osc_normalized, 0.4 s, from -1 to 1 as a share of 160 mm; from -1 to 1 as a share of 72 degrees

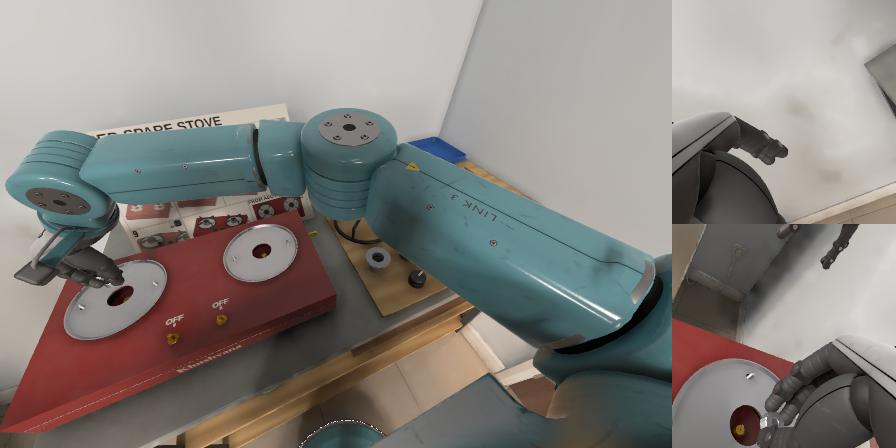R 501 239 950, 0 1 -100, 49 87 1, 12, tips 15 34 124, 24 60 125, 6 60 126. L 543 514 1007, 0 0 -100, -95 -31 0, 96, tips 15 12 123, 24 -102 126, 6 -107 125. Base. Head -23 46. Camera 179 -31 1274, 64 -27 -72, -39 -92 0

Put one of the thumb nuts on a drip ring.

[0.000, 0.000, 0.000, 0.000, 0.000, 0.000, 1.00, 0.000, 0.000, 0.000, 0.000, 0.000, 0.000, 0.000, 0.000, 0.000, 0.000, 0.000, 0.000, 0.000, 0.000, 0.000, -1.00, 0.000, 0.000, 0.000, 0.000, 0.000, 0.000, 0.000, 0.000, 0.000, -0.001, 0.423, 0.002, 0.000, 0.000]
